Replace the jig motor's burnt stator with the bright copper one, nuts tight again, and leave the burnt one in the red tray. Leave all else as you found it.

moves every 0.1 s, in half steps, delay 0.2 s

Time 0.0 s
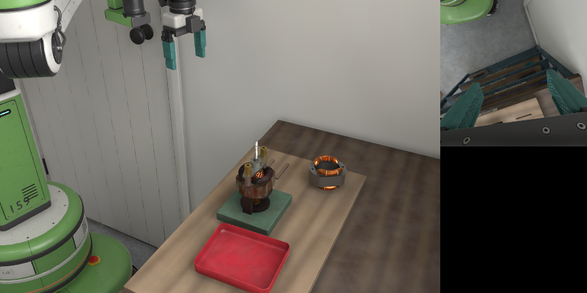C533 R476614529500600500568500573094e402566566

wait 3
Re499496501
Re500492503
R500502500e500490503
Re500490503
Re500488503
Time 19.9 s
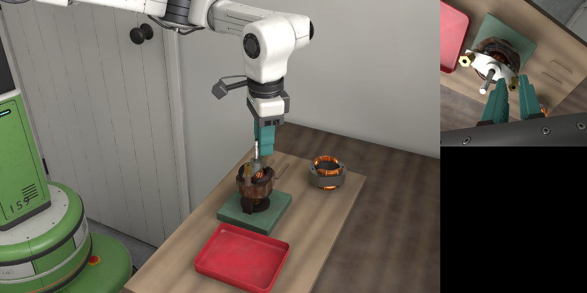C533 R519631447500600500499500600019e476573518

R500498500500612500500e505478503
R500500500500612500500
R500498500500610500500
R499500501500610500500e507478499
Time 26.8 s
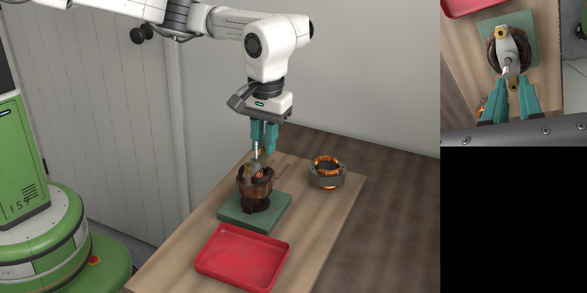C533 R520630447500600500421500561019e474579516

R500498500500610500500
R500500500500610500500e507474505
R500500500500612500500
R499498501500612500500
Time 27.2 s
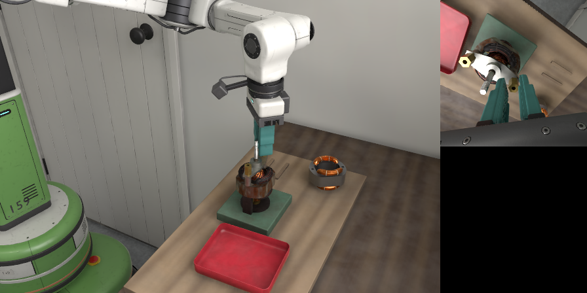C533 R519630447500600500499500600019e477572518

R500500500500610500500e507478502
R500500500500610500500
R500498500500612500500
R500498500500612500500e504478504
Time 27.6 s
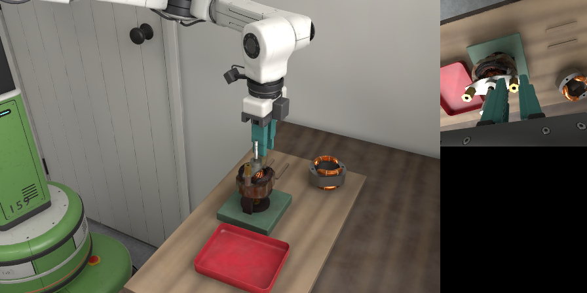C533 R520631447500600500571500570019e478567518

R500498500500610500500
R500500500500610500500
R499500499500612500500e503484503
R499500501500612500500
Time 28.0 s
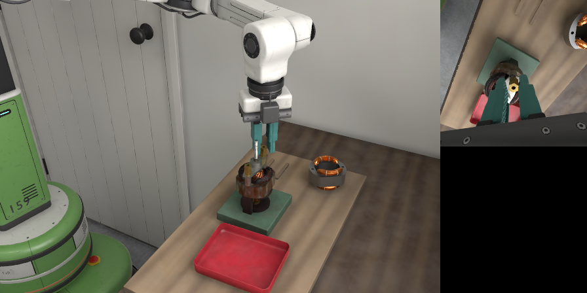C533 R519630447500600500600500507019e479564519

R500500500500612500500
R500498500500610500500e504484499
R500498500500610500500
R499500501500612500500e503486500
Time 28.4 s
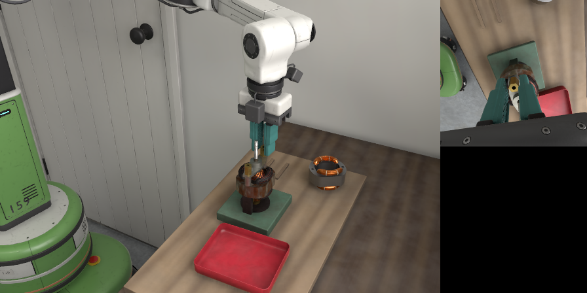C533 R519631447500600500574500433019e479562519

R500500500500612500500
R500500500500610500500e503486500
R500500500499610501500
R500498500500604500500
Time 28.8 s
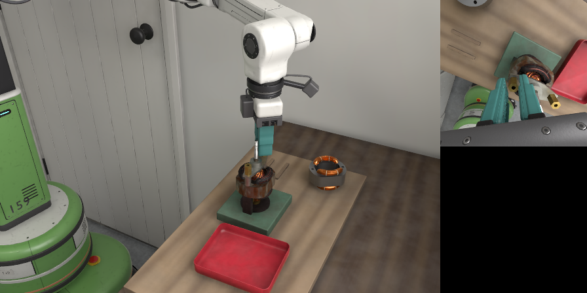C533 R519631447500600500493500400019e480558518

R500498500500566500500
R500500500500526500500
R499500501
R499500501500500500481
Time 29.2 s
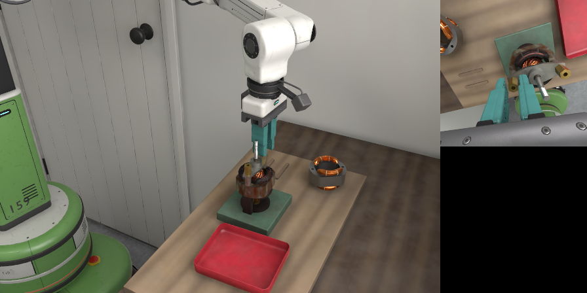C533 R520631447500600500439500421019e480557518

hold
hold
R500498500
hold
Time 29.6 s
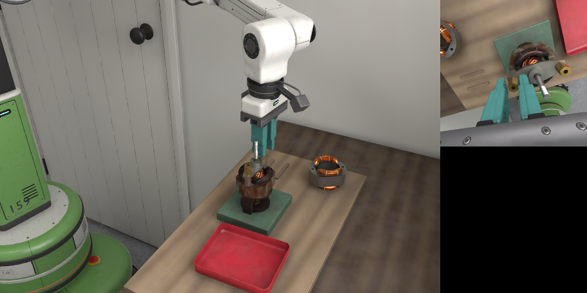C533 R519631447500600500438500422019e480557519

hold
R500498500500492500500e501494499
R500498500500456500500e501496499
R500498500500416500500
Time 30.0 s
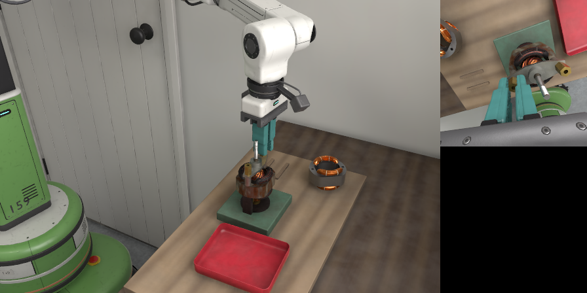C533 R519631447500600500440500420012e480557519

R500498500500394500500
R500498500500388500500e499510499
R500498500500388500500
R500498500500388500500
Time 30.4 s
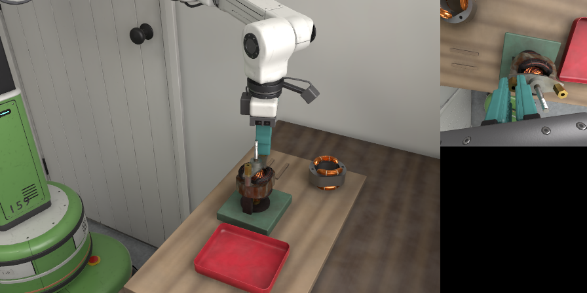C533 R519631447500600500494500400012e480558519

R500498500500390500500e499510499
R500498500500390500500
R500498500500388500500
R500498500500388500500e497514500
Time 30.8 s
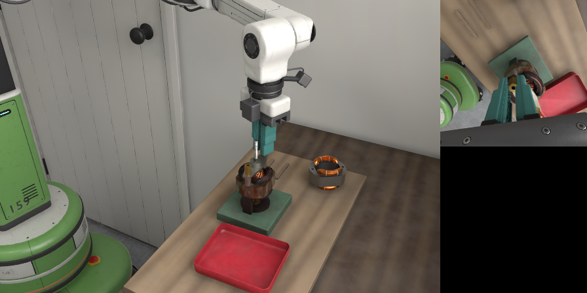C533 R519631447500600500568500426012e479561519

R500498500500388500500
R499498501500390500500
R499498501500390500500e494514502
R499498501500388500500
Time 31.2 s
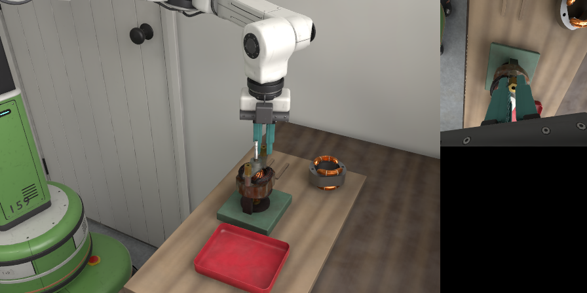C533 R520631447500600500600500508012e478565519

R499498501500388500500
R499498501500388500500e496516498
R499498501500390500500
R499498501499390501500
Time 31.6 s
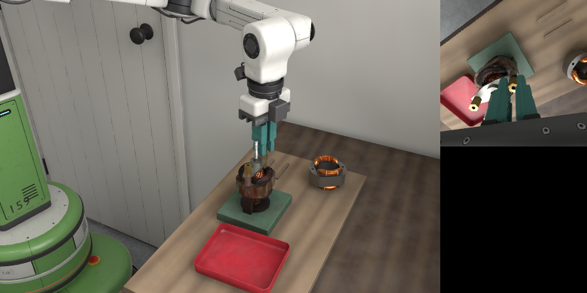C533 R520631447500600500570500571012e478568519

R497498500499388501500e495520497
R497498500500388500500
R497498500500390500500
R497498500499390501500e493524495
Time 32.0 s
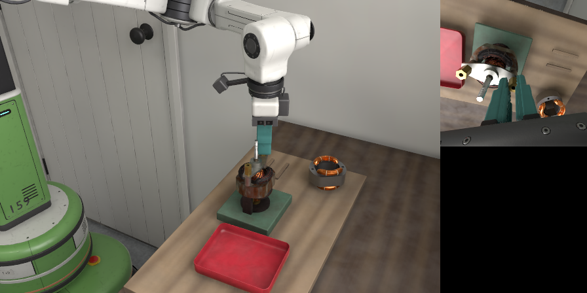C533 R520631447500600500497500600012e476572518

R497498500499388501500
R499498499499388501500
R499498499499390501500e492526491
R499498499500398500510
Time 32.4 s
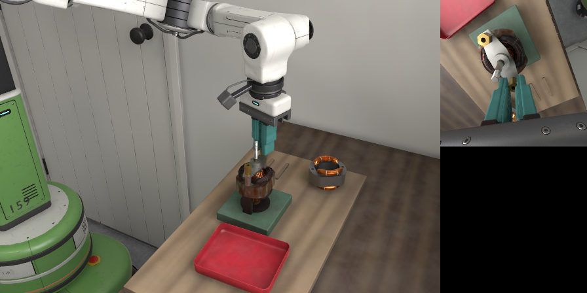C533 R520631447500600500420500560012e474579517

R499498499500434500507
R499498499499474501500
hold
hold
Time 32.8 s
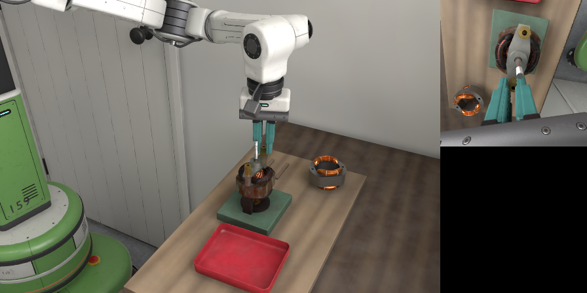C533 R520631447500600500401500514012e473582515

R500500500500500500500
hold
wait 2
R499498501500546500500e505484506
R499498501500590500500
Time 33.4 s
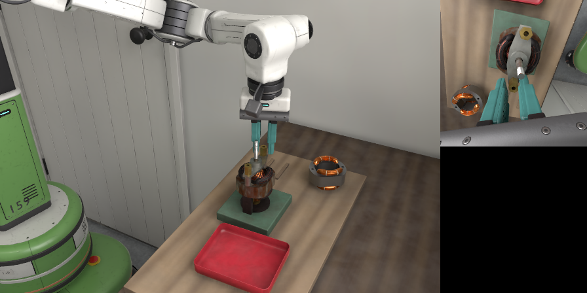C533 R520631447500600500401500514019e473582515

R500498500500608500500e509470510
R500500500500610500500
R500500500500612500500e508470509
R500500500500612500500
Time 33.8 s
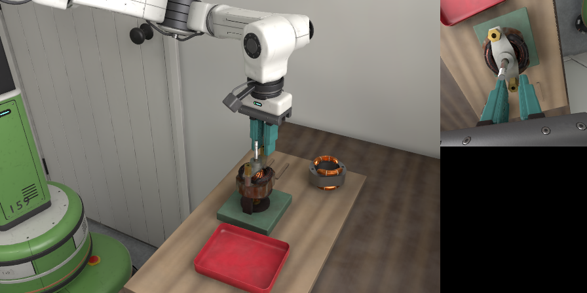C533 R519630447500600500434500575019e475577517

R500498500500610500500
R499498499500610500500e507476505
R500500500500612500500
R500500500500612500500
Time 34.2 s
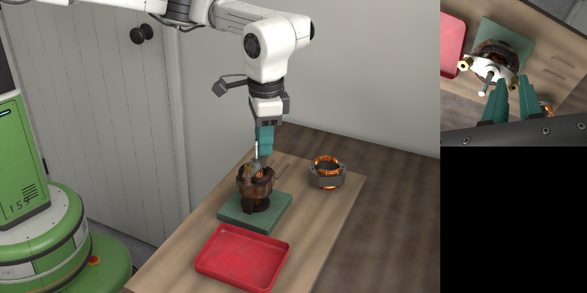C533 R519630447500600500498500600019e476573518

R499500501500612500500e505478503
R500498500500610500500
R500498500500610500500
R499500499500612500500e506480500
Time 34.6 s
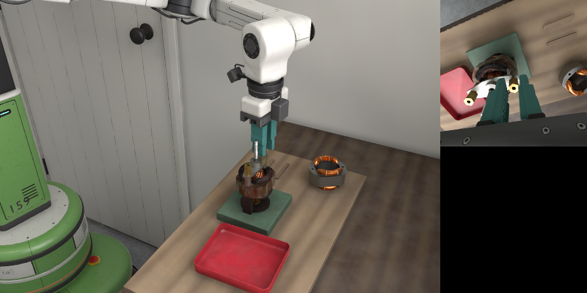C533 R519630448500600500578500563019e478567519

R500500500500612500500
R500500500500610500500
R500498500500610500500e504482502
R499498501500612500500
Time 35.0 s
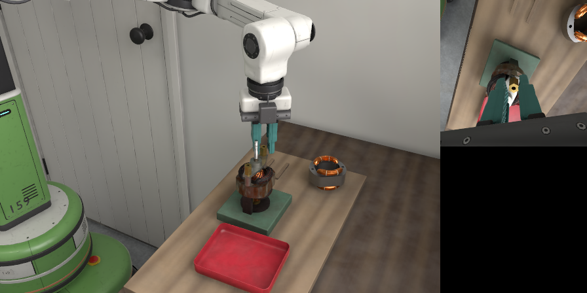C533 R520631447500600500599500487019e479564519

R500498500500612500500
R500500500500610500500e503484500
R500500500500610500500
R500500500500612500500
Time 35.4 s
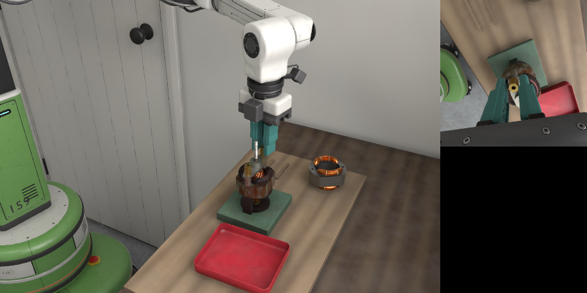C533 R519630447500600500559500420019e480560519

R500500500500612500500e503486500
R499500501500610500500
R499498501500610500500
R500498500500604500500e501490501
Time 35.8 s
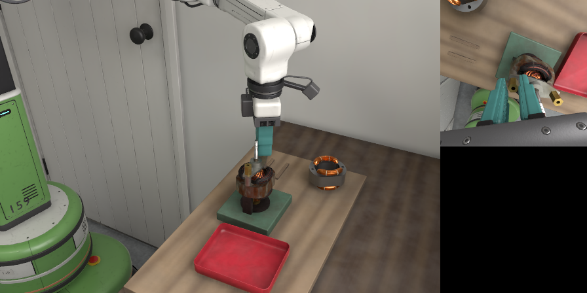C533 R519631447500600500483500401019e480557518

R500498500500568500500
hold
hold
R500500500500500500481
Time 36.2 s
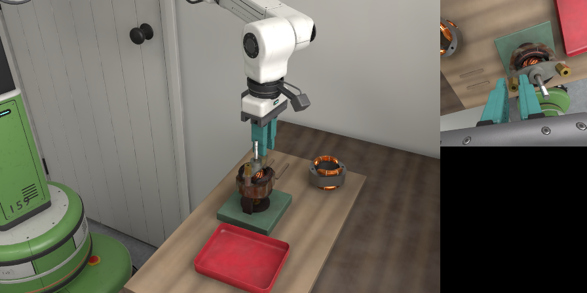C533 R519630447500600500438500422019e481556518

hold
hold
hold
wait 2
R500500500500492500500
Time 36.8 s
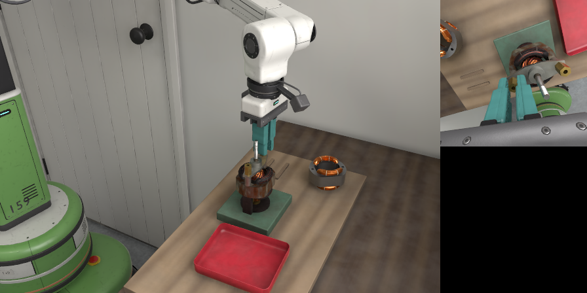C533 R519631447500600500438500422013e481556518

R500500500500454500500
R500500500500414500500e499504501
R500500500500394500500
R500498500500390500500
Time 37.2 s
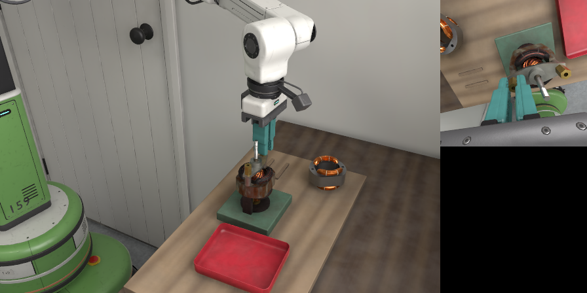C533 R519631447500600500456500410012e480557518

R500498500500390500500e497508503
R500498500500388500500
R500498500500388500500
R500498500500388500500e496516501
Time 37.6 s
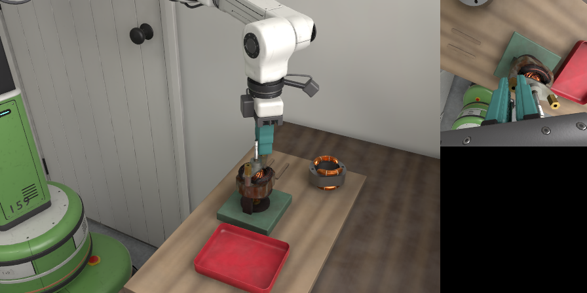C533 R519630447500600500524500403012e480559519

R500498500500390500500
R500498500500390500500e497512500
R500498500500388500500
R500498500500388500500e497512500
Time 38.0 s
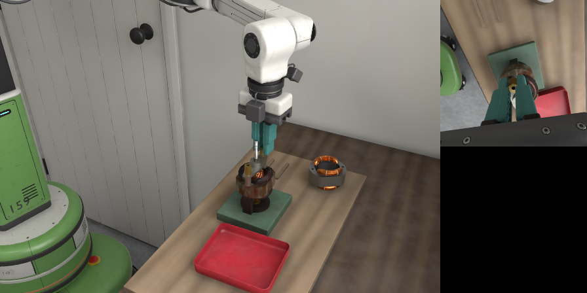C533 R519630447500600500587500450012e479562519

R500498500500388500500
R500496500500390500500
R500496500500390500500e497514497
R500496500500388500500
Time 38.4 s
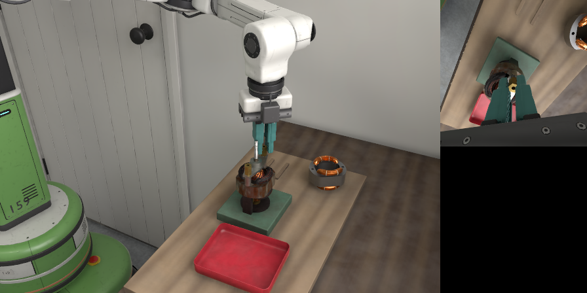C533 R520630447500600500593500538012e478566519

R500496500500388500500
R500496500500390500500e494518500
R500496500500390500500
R500496500500388500500
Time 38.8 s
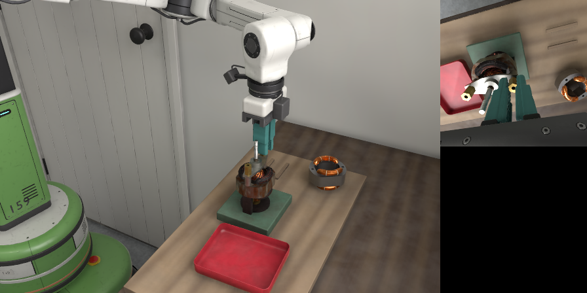C533 R520630447500600500537500593012e477570518

R500496500500388500500e495520497
R500496500500388500500
R500496500500390500500e493520495
R500494500500390500500
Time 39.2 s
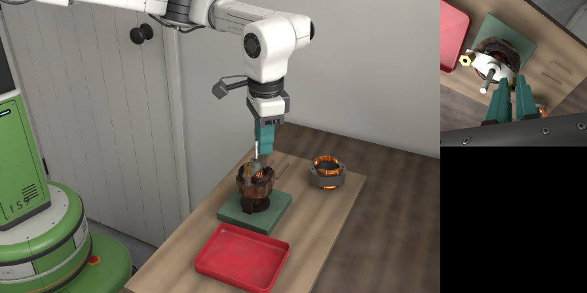C533 R520630447500600500468500595012e476574518

R499498499500388500500e492524494
R497500500500396500500
R497500500500434500500
R500500500500474500500
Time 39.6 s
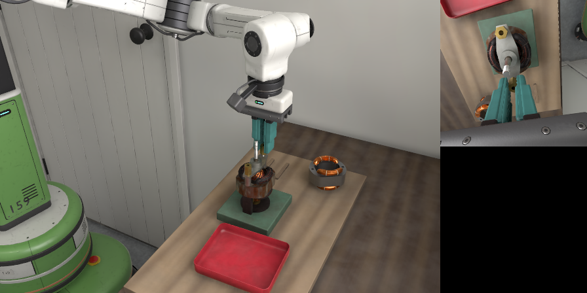C533 R520630447500600500409500542012e475579516

hold
hold
R499486499
R500474500500506500500
